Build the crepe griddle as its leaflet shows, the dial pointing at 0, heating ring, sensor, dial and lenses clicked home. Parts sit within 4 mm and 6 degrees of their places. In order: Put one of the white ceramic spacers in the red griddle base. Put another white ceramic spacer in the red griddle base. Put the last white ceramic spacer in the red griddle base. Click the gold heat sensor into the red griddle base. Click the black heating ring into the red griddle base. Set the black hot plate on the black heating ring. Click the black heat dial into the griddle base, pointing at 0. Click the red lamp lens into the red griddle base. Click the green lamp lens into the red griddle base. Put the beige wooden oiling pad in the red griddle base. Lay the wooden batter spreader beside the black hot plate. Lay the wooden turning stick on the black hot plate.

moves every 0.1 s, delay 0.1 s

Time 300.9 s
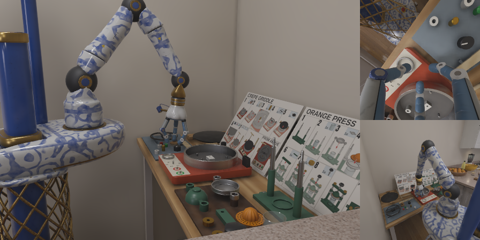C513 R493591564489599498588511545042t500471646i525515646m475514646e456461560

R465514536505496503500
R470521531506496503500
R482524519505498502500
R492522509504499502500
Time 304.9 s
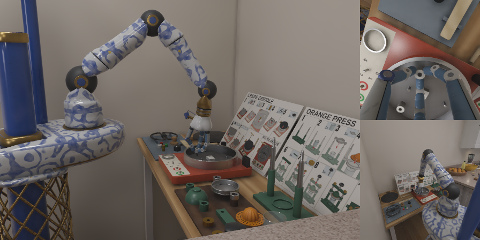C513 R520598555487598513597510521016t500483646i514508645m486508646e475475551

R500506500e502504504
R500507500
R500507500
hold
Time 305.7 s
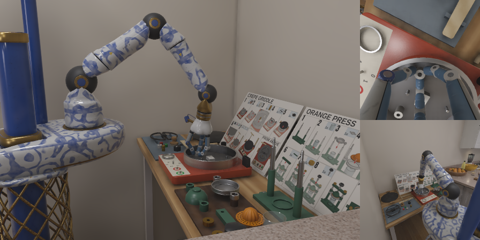C513 R520602555487598513597510521016t500483646i514508645m486508646e477478552

Rt500502499i498499499m502499499
R500501500t500499500i501500500m499500500
Ri501501500m499501500
Rt500498500i501501500m498501500
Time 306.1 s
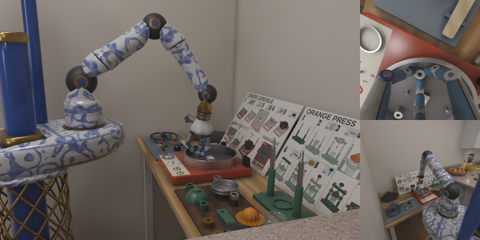C513 R520602555487598513597510521019t500482646i515509646m485508646e477478552

R499499500t500498500i502501500
R499496500t500495500i504502500m495503500
R500489500t500495500i505502500m495503500
R500482501i504502501
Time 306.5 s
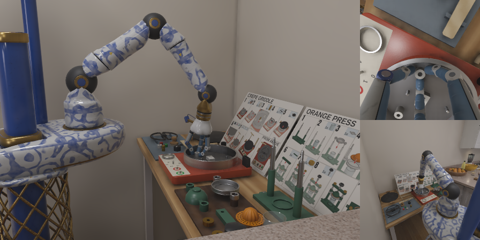C513 R520601555487598513597510521024t500480646i517510646m483510646e477477552

R497473504500496498500t500498501m497502501
R491467510501491495500
R479474523501488493500i501501500
R468487535501486493500
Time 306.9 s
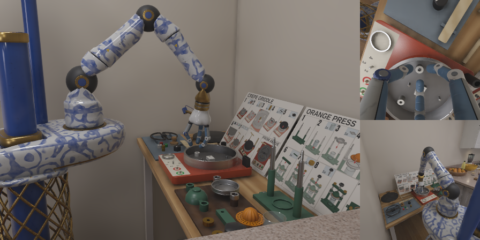C513 R517589558492599512595504530033t500476647i521512647m479512647e466466552

R464499540501487493500
R463507541501489494500
R463511542500489494500t500499500
R464511542500489494500
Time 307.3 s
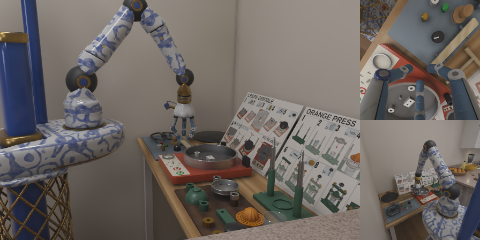C513 R503589574499599512589495545033t500476647i522512646m478513647e458461556

R463511541500489494500
R463512541500489494500
R465515539500489494500
R468517535500489494500
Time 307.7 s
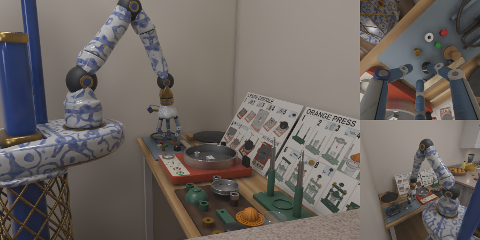C513 R488594592507599512579487560034t500475647i522513646m478513647e451460566

R477518525500491495500
R487517514500494497500
R495510506500497498500
hold
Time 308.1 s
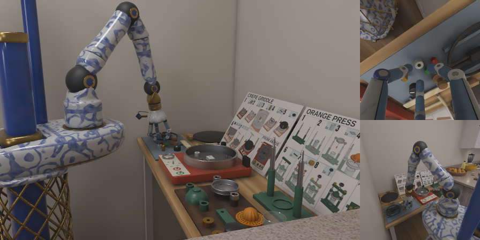C513 R477603604512598513569482570034t500475647i522513646m478513647e448465578

hold
hold
hold
R500500500
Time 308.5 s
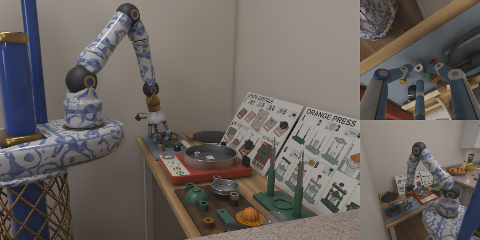C513 R477603604513598513569482570034t500475647i522513646m478513647e448465578

R500506500t500506500i495497500m505497500
R500517499t500512500i491495500m510494500
R500519499t500504499i498499499m502499499
R500510500t500505498i493496498m507496497
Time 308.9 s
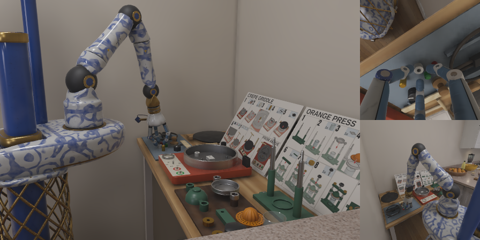C513 R477607604513598513569482570025t500480647i518511647m482510647e451468579

Rt500502499i499499499m502499499
Rt500506499i495497499m506496499
R500493500t500508497i491495496m509495496
R500484500t500509496i489494494m512493494
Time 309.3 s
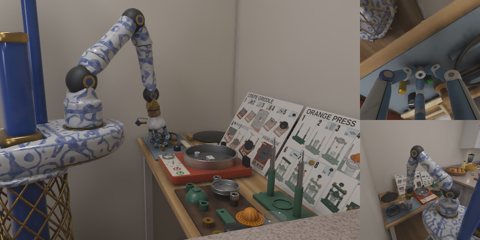C513 R477609604513598513569482570018t500484646i515509646m486508646e452469580

R504477496500502500500i489494494
R512472491500505500500
R523474483500507500500
R534481473499508500500m511495495
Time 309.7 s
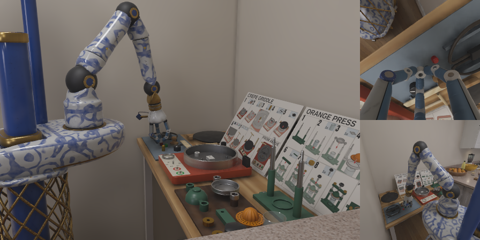C513 R479600602513598513571482568016t500485646i515508646m486508646e447463576

R542488468499508501500
R544492466500508501500
R545494465500508500500
R544494465500507500500e517505486
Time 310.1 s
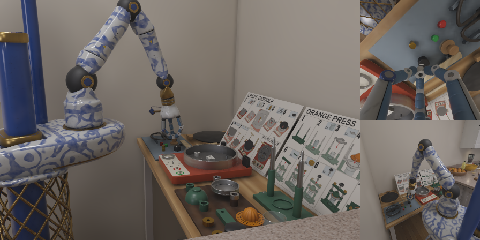C513 R496593589514598511579483559016t500485646i515508646m486508646e452461566

R544494466499507500500e516506488
R544495466499508499500e518508487
R544495466500508499500e518509487
R544494466500508499500
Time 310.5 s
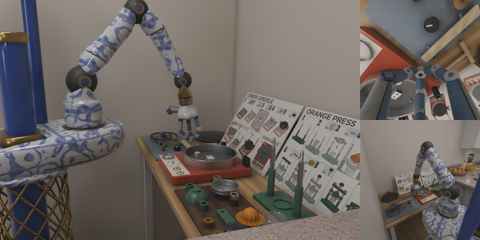C513 R518591571515599508586483548016t500485646i515508646m487508646e462464558

R544494465500508499500
R544496466500508499500
R542502467500508499500
R539512470500509499500
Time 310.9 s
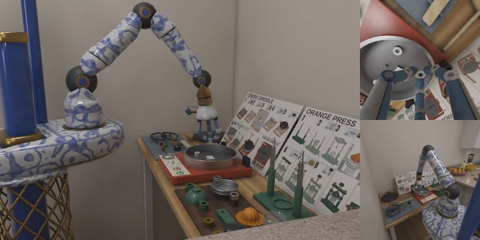C513 R536588558516598507591483539016t500485646i515508646m487508646e469469554

R529520478500508499500
R515523488500506499500
R505517496500504499500
R501508499
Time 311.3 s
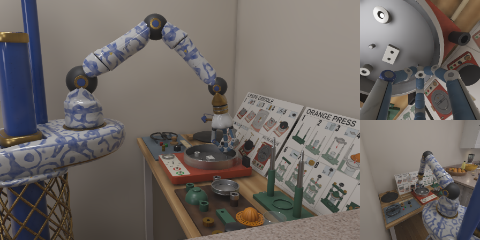C513 R548597547517598505595483527016t500485646i515508646m487508646e479480550

hold
hold
hold
hold
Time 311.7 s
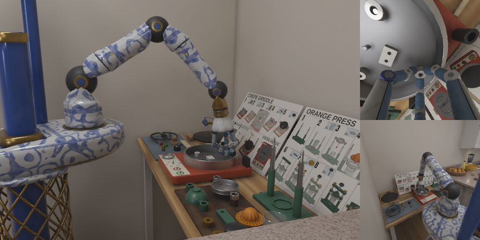C513 R549598547517598505595482527016t500485646i515508646m487508646e479481550

R500500500
R500501499
R500504499
R500506500
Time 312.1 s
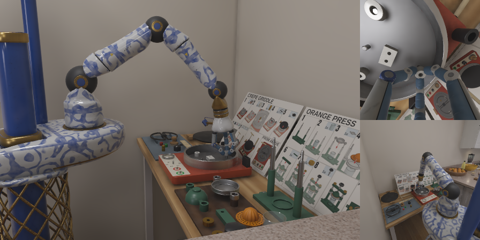C513 R549598547517598505595482527016t500485646i515508646m487508646e480481550

R500507500i489495495m512495494
R499507500
R500504500
R500501500
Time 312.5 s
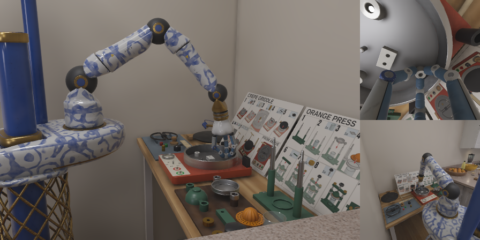C513 R549602547517598505595482527016t500485646i515509646m487508646e481483550

hold
hold
R500500500t500506498i492496497m509496496
R500501500t500502499i497499499m503499499
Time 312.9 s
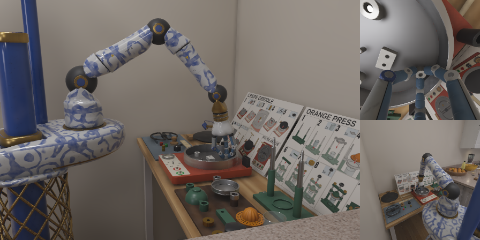C513 R549602547517598505595482527016t500485646i515509646m487508646e481483550

R500501500t500499500i501500500m499500500
R500501500t500498500i501500500m499500500
R500500500t500498500i501501500m498501500
R500497500t500497500i502501500m498501500
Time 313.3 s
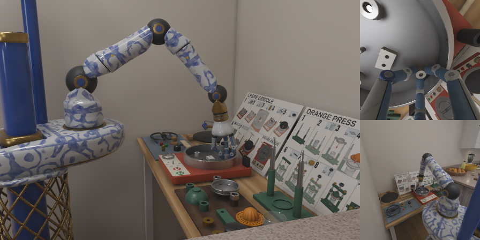C513 R549602547517598505595482527019t500484646i517509646m485509646e481483550

R500489500t500494500i505503500m494503500
R499481501t500493500i506503500m494504500
R492475505499500501500t500494500i504502500m494503500
R484472511499500503500i502501500
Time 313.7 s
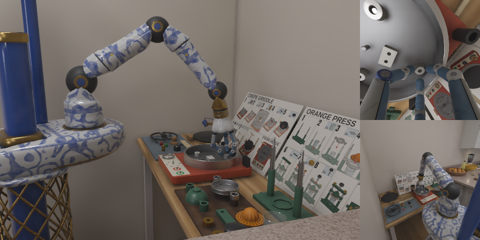C513 R548597547518598505595482526029t500478646i520512646m481511646e479480550

R471479520499500503500
R459490528499500503500
R454497532499500504500
R453502532499500504500
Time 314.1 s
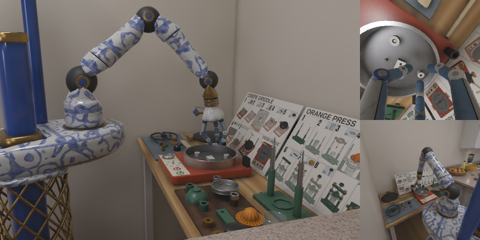C513 R536589556514599504595485527035t500475646i522513646m478513647e469470556

R453504532499500504500
R453504532499500504500
R453504532499500504500
R453504532499500504500
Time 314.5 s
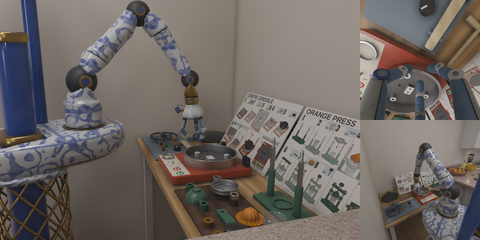C513 R513591572509600502596491527035t500475646i522513646m477513647e457464566

R454504532499500503500
R454505531499500503500
R457510529499500504500e481501521
R461516526499500504500e488507522
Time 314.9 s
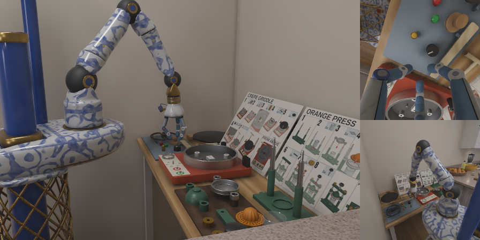C513 R492593586504600501596496527035t500475646i522513646m477513647e447462575

R474520518500500503500e499510517
R486520509500500502500e507512511
R495512503e507508505
hold
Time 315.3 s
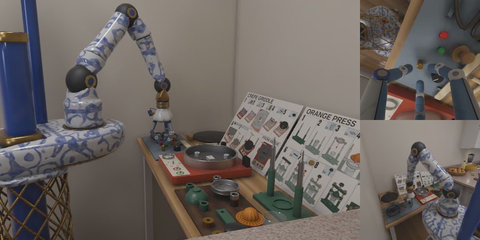C513 R482601593501600499596499527035t500475646i522513646m477513647e447466580

hold
hold
hold
R500500500
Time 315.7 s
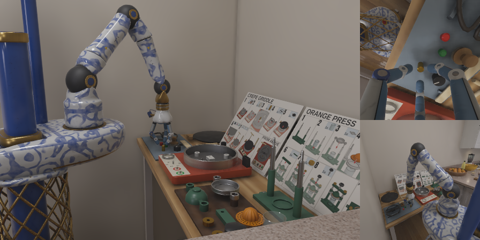C513 R482602593500600500596500527035t500475646i522513646m477513647e448466580

R500506500t500504500i495497500m505497500
R501516501t500510500i490495500m509494500
R501518501t500511500i490494500m510494500
R501510500t500511501i491495500m510494500
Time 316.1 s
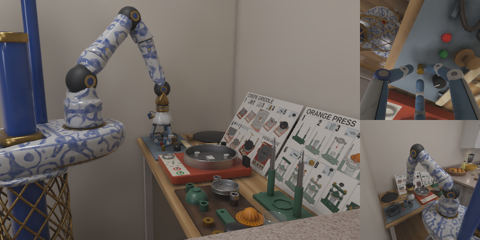C513 R482605593500600500596500527027t500478646i519511647m481511647e450469582

Rt500503498i494497497m506497497
Rt500508496i487493493m513493493
Rt500514491i480489486m519489486
R500499500t500516492i480489487m520489487
